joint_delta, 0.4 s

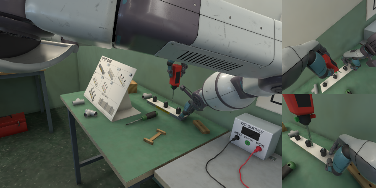R joints 90 53 -107 87 55 -15 75, 782 -244 20, 3 50 -87, 100 -8 -1, 5, tips 24 40 133, 26 76 135, 9 54 93. L joints 90 13 -74 83 50 -70 37, 791 -179 244, 1 2 -100, -85 52 0, 37, tips 21 -28 153, 30 -85 155, 6 -86 155. Torso joints 523. Base. Camera -121 -499 496, 81 46 -37, 51 -86 4

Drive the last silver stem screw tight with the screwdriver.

R496499500496498503500501t499499502i500500500m500500500 L500480502479501508490485t502481496i500511497m500507499 B500500500
